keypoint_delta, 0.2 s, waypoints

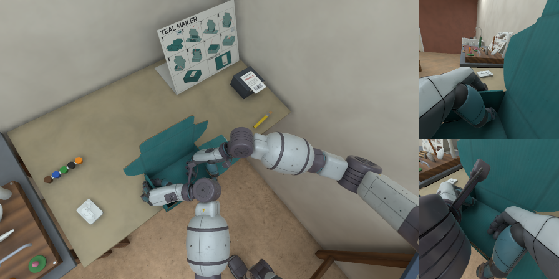R 115 914 237, -3 84 -55, -82 29 49, 75, tips 22 5 153, 30 104 155, 8 97 151. L -86 920 205, -50 75 44, 77 15 62, 3, tips 23 -41 153, 31 -65 155, 6 -64 154. Base. Camera 950, 15 90 41, 99 -16 0

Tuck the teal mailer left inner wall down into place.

R502516500501495497510499491t500504500i500500500m498505504 L502498503493501492501501498t501479493i498516493m501506497 B500500500
